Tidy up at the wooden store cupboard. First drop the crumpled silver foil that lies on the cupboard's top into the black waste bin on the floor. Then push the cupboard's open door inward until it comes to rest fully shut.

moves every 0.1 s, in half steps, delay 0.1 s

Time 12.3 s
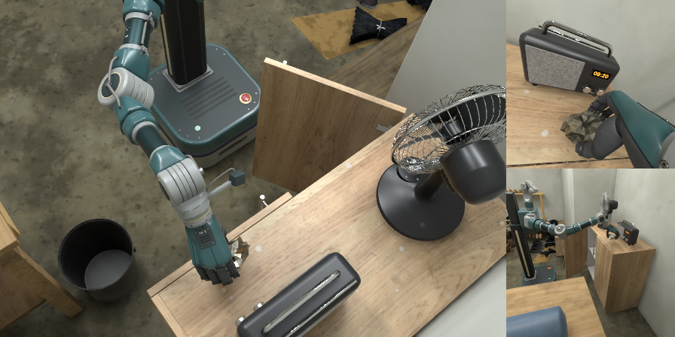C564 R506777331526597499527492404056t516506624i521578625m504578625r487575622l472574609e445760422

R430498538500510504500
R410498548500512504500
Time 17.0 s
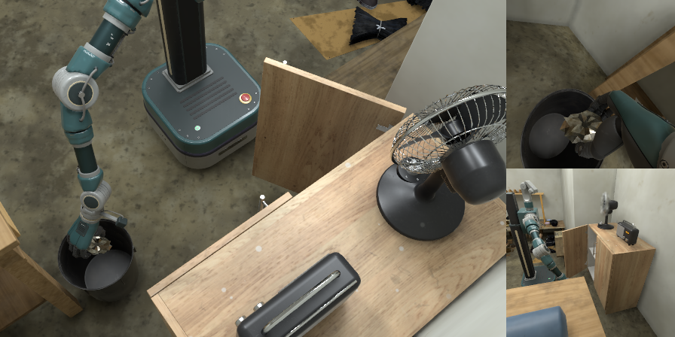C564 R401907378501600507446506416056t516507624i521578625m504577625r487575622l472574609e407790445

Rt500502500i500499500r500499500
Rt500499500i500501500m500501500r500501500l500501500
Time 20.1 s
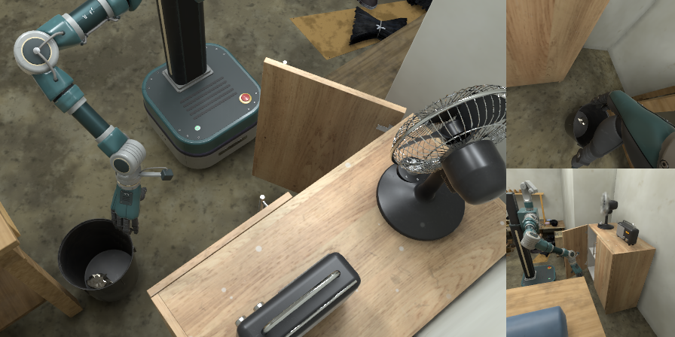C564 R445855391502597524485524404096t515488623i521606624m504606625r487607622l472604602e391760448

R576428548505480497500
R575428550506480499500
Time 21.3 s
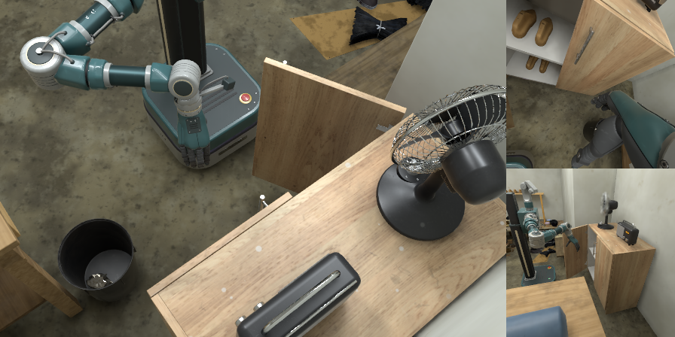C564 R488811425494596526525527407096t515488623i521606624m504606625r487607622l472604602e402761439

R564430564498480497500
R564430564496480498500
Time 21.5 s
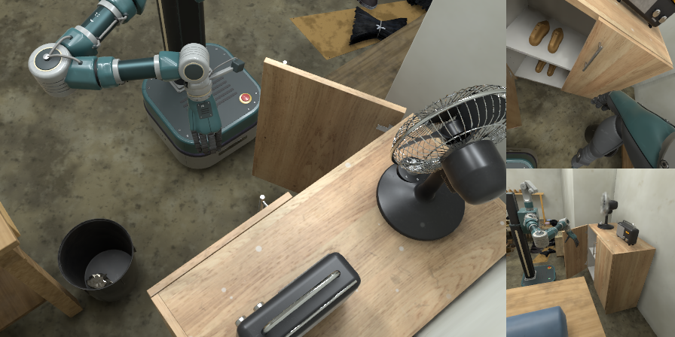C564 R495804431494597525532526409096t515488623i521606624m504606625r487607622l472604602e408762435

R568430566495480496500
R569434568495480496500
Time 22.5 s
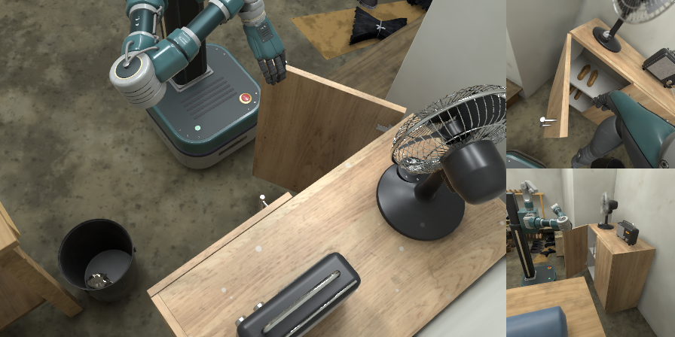C564 R531782470498599513564511424096t515488623i521606624m504606625r487607622l472604602e461744422

R573500589495484491500e616470525
R576504587498488492500
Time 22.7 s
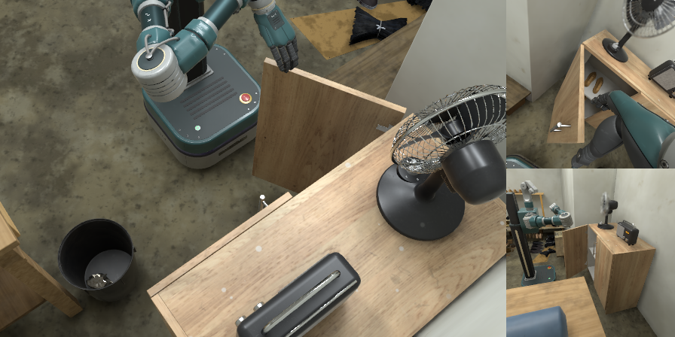C564 R539782479500599510569507428096t515488623i521606624m504606625r487607622l472604602e473740425

R574520579498492497500
R567540567
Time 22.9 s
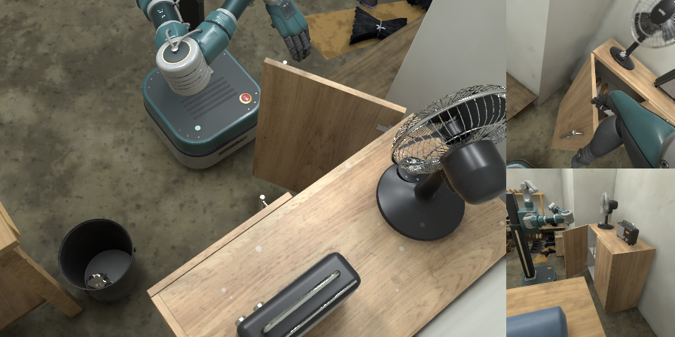C564 R547783487502600509571505430096t515488623i521606624m504606625r487607622l472604602e486739429

R545570540
R523590514
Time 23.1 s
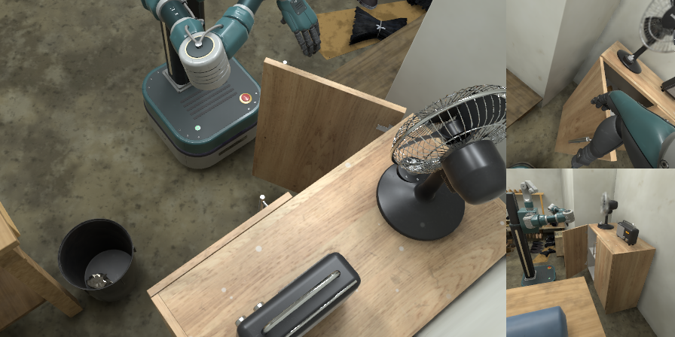C564 R552790492501600509572506431096t515488623i521606624m504606625r487607622l472604602e494742432

R504584495
R499562494
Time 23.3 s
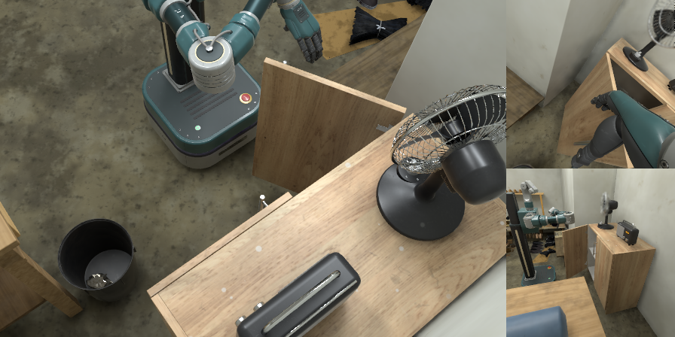C564 R553799491501600509572506431096t515488623i521606624m504606625r487607622l472604602e494748432

R496532498
R498512501
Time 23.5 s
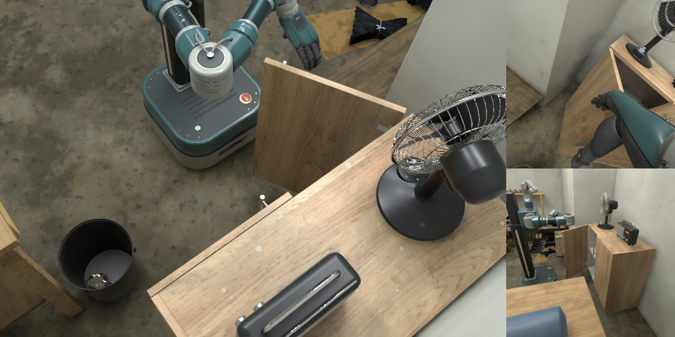C564 R553803491501600509572506431096t515488623i521606624m504606625r487607622l472604602e494750432

hold
hold
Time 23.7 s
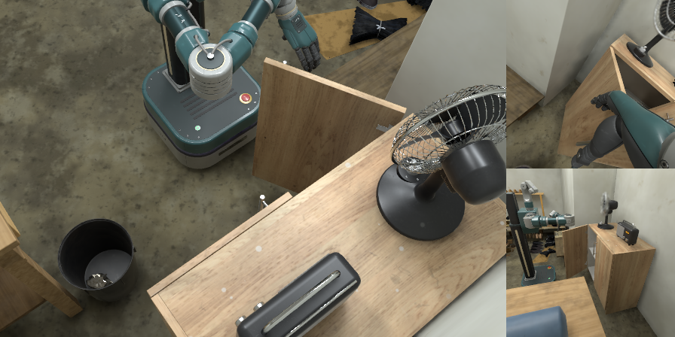C564 R553803491502600509572505431096t515488623i521606624m504606625r487607622l472604602e493750432

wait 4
R501502502
hold
hold
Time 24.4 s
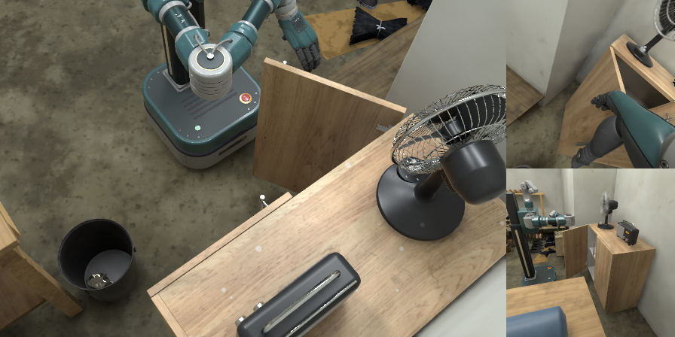C564 R553804491502600509572505430096t515488623i521606624m504606625r487607622l472604602e493750432

hold
R492500486499500498500
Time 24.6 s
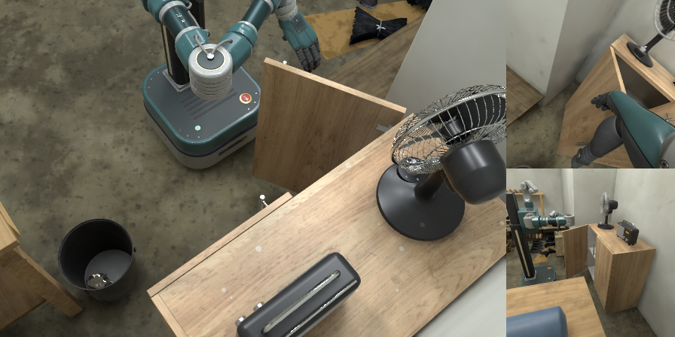C564 R553804491502600509572505430096t515488623i521606624m504606625r487607622l472604602e493750432

R482500466
R476500449496502498500
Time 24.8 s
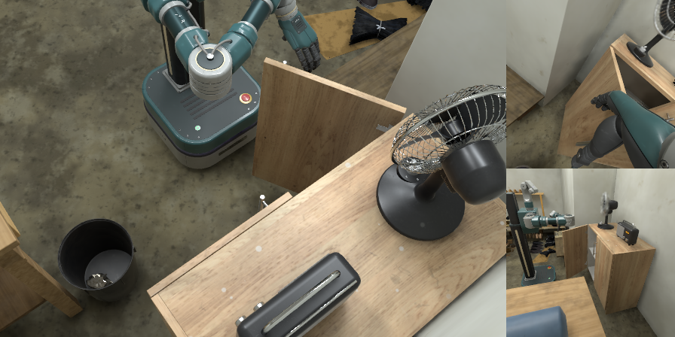C564 R552804489502600509572505430096t515488623i521606624m504606625r487607622l472604602e489750430

R475502443496504498500
R475502436493504497500l498502499
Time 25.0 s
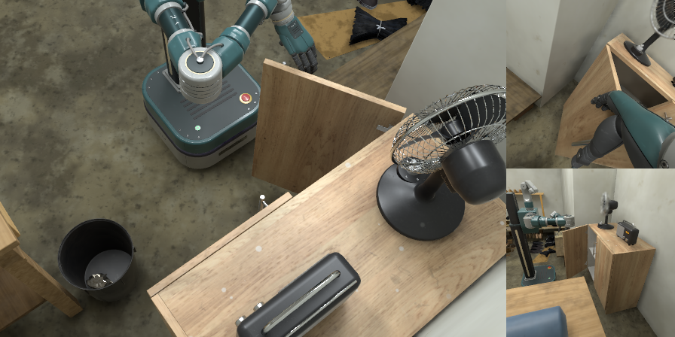C564 R550804485503600508572504430096t515488623i521606624m504606625r487607622l473604602e486750428

R476502433493504497500l499502499
R478504434493504497500
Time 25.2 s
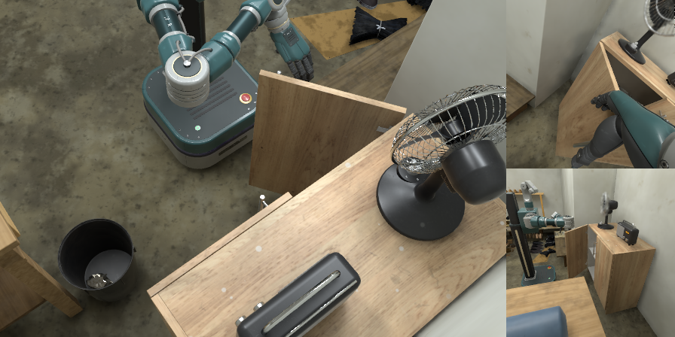C564 R547804476504600506570501429096t515488623i521606624m504606625r487607622l472605602e475750424

R483504433493504497500l500499501
R489504432492504495500
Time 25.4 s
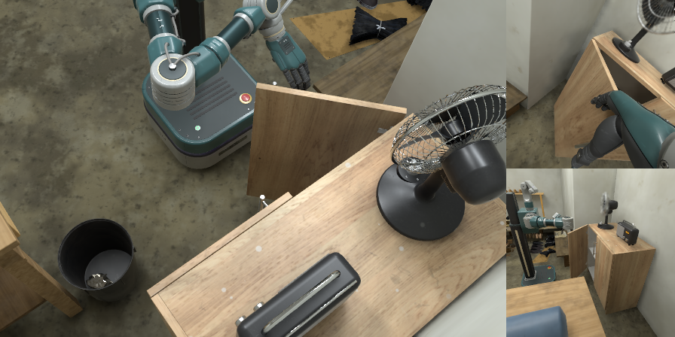C564 R544805469505600504569499428096t515488623i521606624m504606625r487607622l472606601e468750423

R493502431491504496500
R495504430492504498500
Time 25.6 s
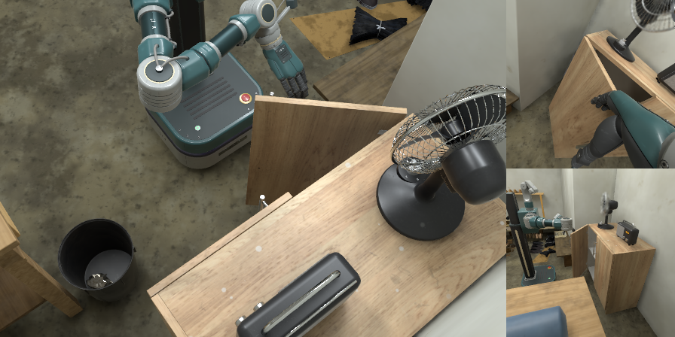C564 R543805461507600501568496427096t515487623i521606624m504606625r487607622l472605602e462750422

R501502432493504497500
R505504431492504495500
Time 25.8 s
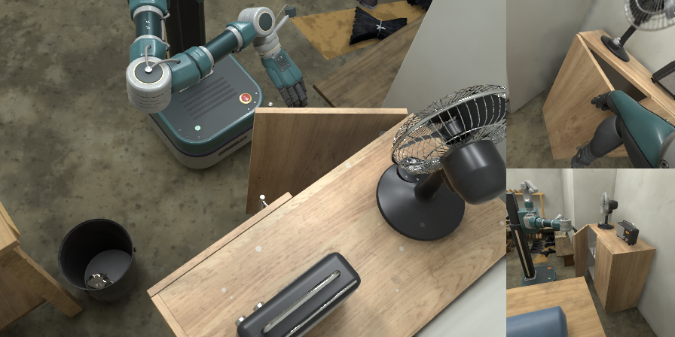C564 R543806454507600498567494426096t515487623i521606624m504606625r487607622l472604602e457751422

R508504432492504495500
R512504432493504497500
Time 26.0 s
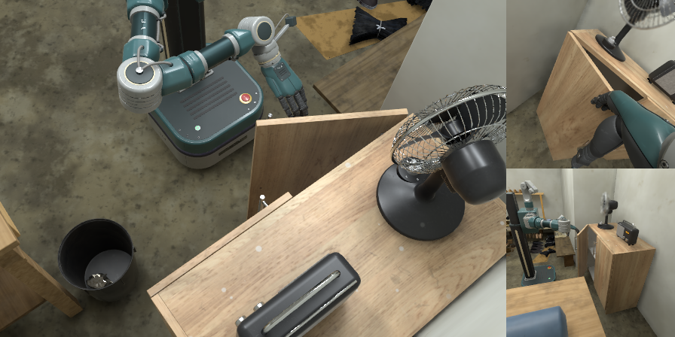C564 R544806447509600496566491426096t515487623i521606624m504606625r487607622l472604602e453751421

R517502431493506497500
R521502434492506498500
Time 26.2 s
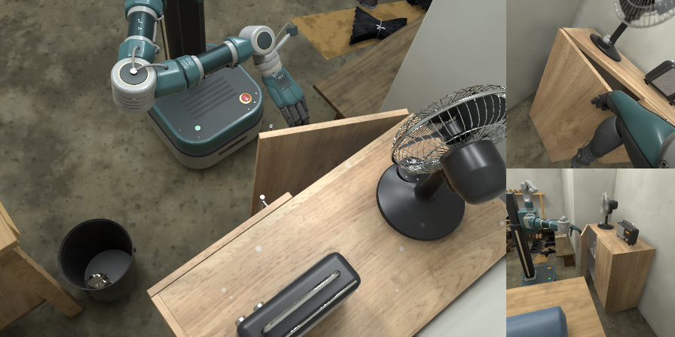C564 R545806439510599494565489425096t515487623i521606624m504606625r487607622l472604602e451752422

R524502436491504496500
R527504441491504496500
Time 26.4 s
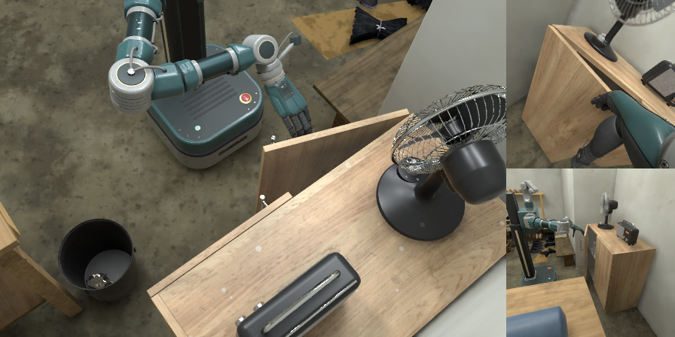C564 R547807432510599491564486424096t515487623i521606624m504606625r487607622l472604602e451752422

R528504446493504497500
R528502453493504497500
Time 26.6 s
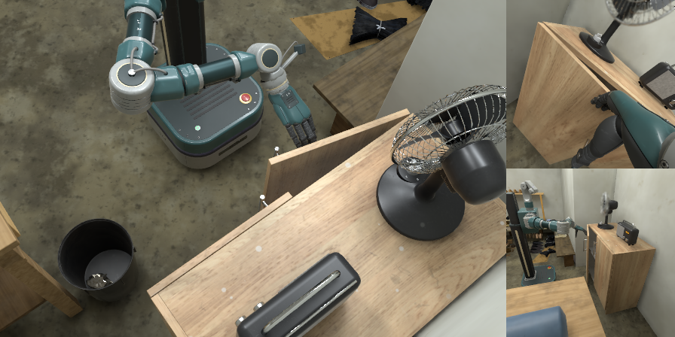C564 R550807426511599488562483424096t515487623i521606624m504606625r487607622l472604602e452753421

R524500459
R524500467496502498500
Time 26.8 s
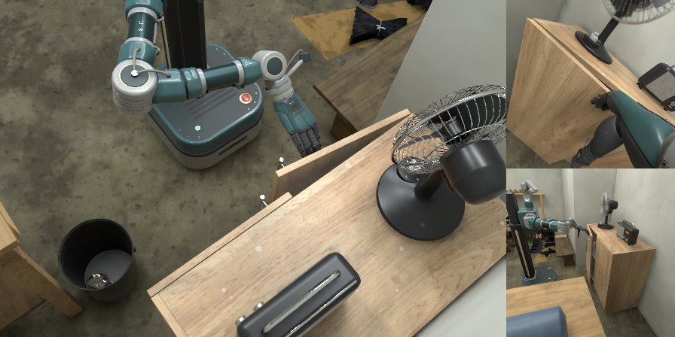C564 R553807420512598486561481423096t515487623i521606624m504606625r487607622l472604602e453753421

R524500469496502498500
R519502474495502499500
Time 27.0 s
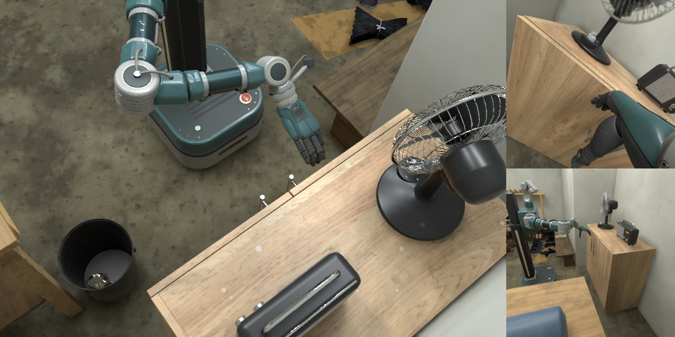C564 R555808417512598485561480423096t515487623i521606624m504606625r487607622l472604602e455753421

R514500480495502499500
R508500490
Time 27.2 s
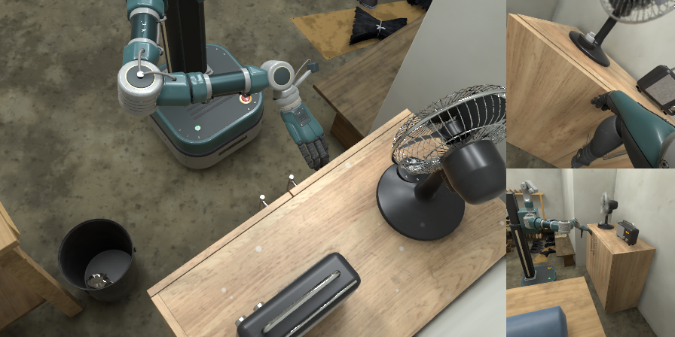C564 R557808414513598483560479423096t515487623i521606624m504606625r487607622l472604602e456754421

hold
Rm500504499
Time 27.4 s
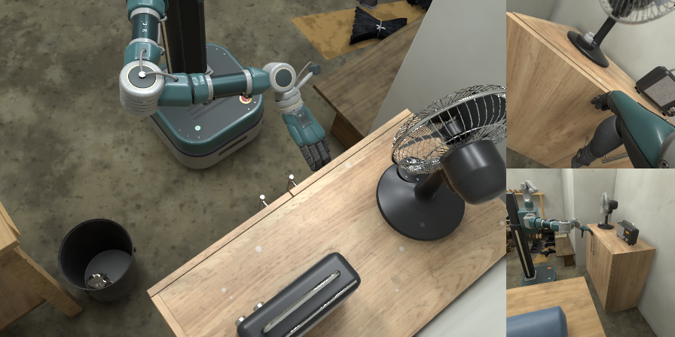C564 R557808413513598482560478423096t515487623i521606624m504603626r487607622l472604602e456754422

Rm500505499
R499498505m500506498
R480484529m500507498
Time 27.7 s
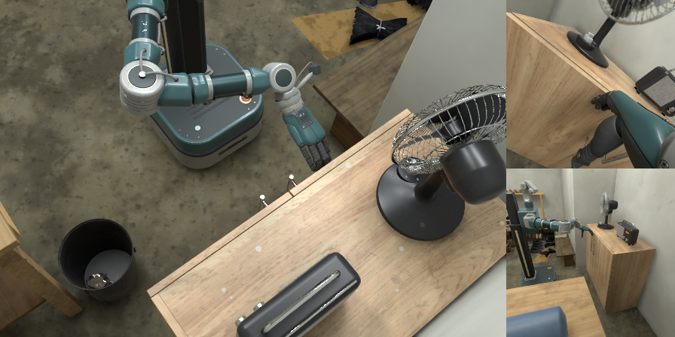C564 R557808413513597482560477423096t515487623i521606624m504602626r487607622l472604602e456754422

R457466556m500507498
R440454579m500501500
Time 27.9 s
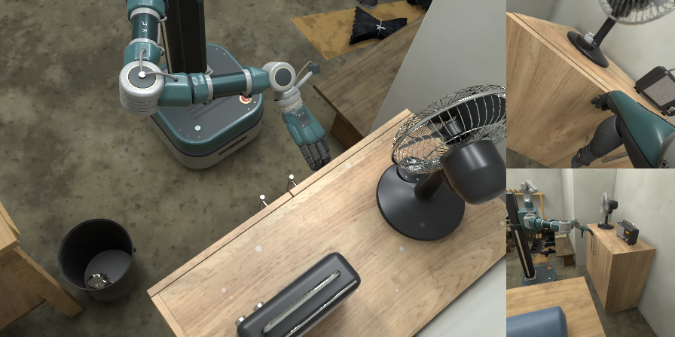C564 R555806416513597482560478423096t515487623i521606624m504608624r487607622l472604602e453752421

R437452581m500498501e467472504
R442458575e474472504
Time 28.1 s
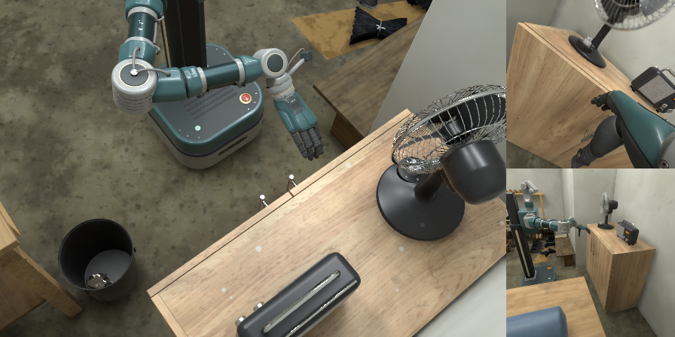C564 R549801424514597482560477423096t515487623i521606624m504609624r487607622l472604602e450750422

R453466561
R472478538m500499500
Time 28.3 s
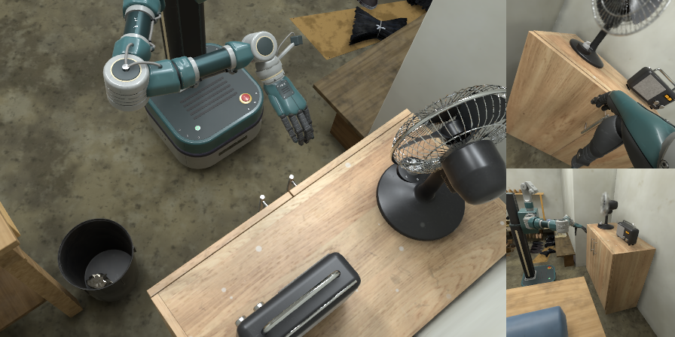C564 R543797431514597482560477423096t515487623i521606624m504607625r487607622l472604602e447747422

hold
hold
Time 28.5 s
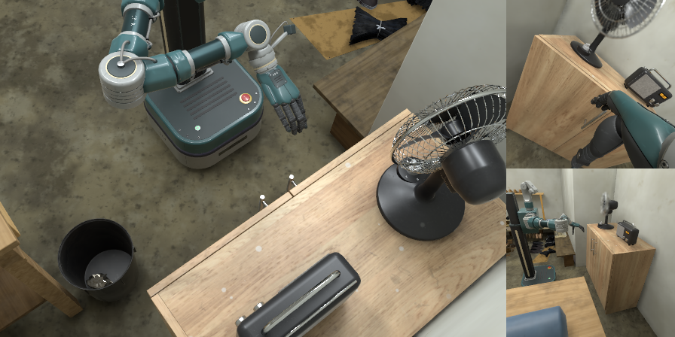C564 R541795434513597482560478423096t515487623i521606624m504607625r487607622l472604602e447747422

hold
hold
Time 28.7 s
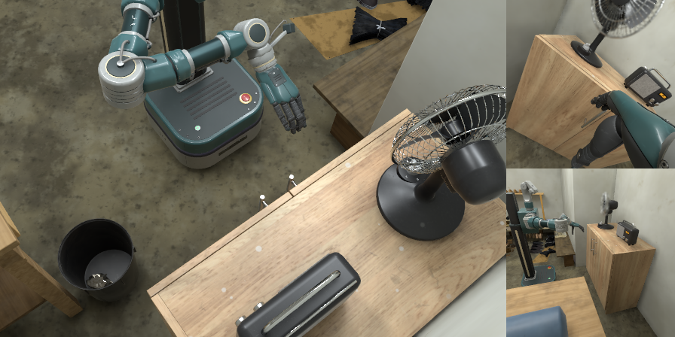C564 R541795434513598482560478423096t515487623i521606624m504606625r487607622l472604602e447747422

hold
hold
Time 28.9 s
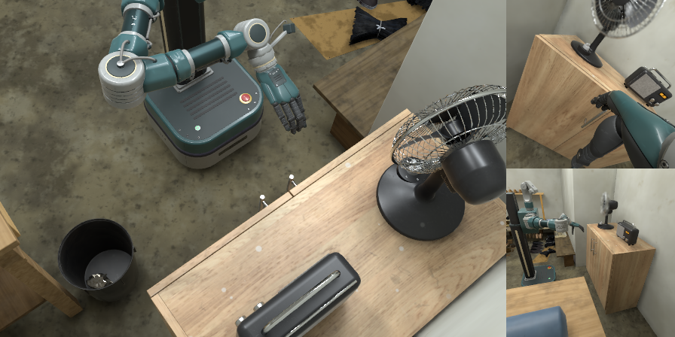C564 R541795434513598482560478423096t515487623i521606624m504606625r487607622l472604602e447747422

hold
hold
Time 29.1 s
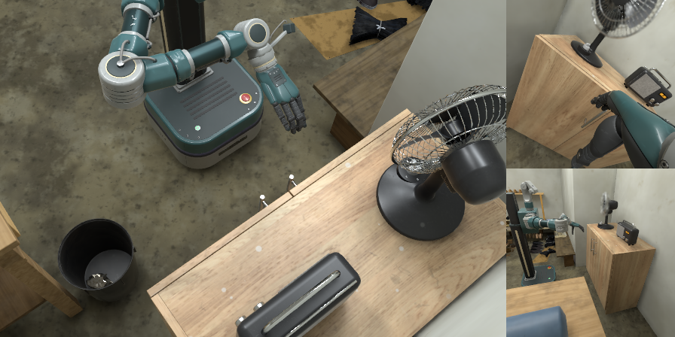C564 R541795434513598482560478423096t515487623i521606624m504606625r487607622l472604602e447747422

hold
hold
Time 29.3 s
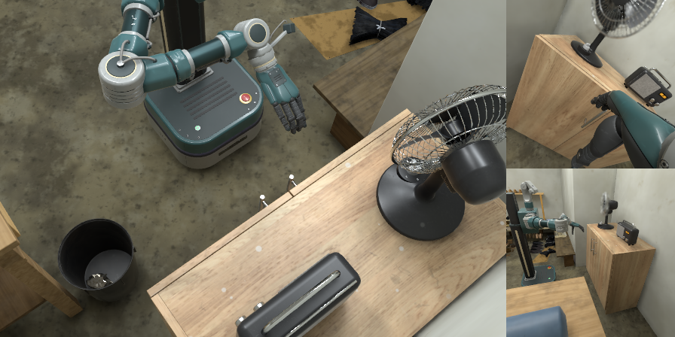C564 R541795434513598482560478423096t515487623i521606624m504606625r487607622l472604602e447747422

hold
hold
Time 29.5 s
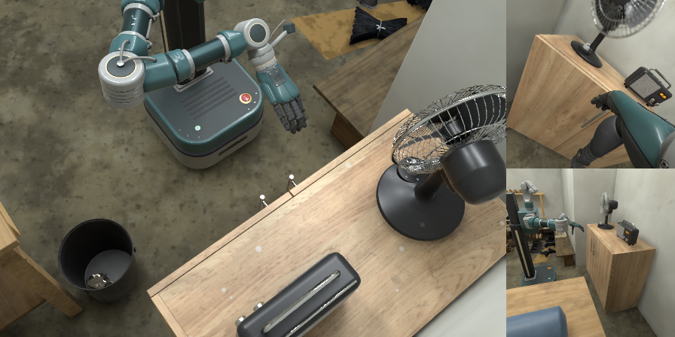C564 R541795434513598482560478423096t515487623i521606624m504606625r487607622l472604602e447747422

done
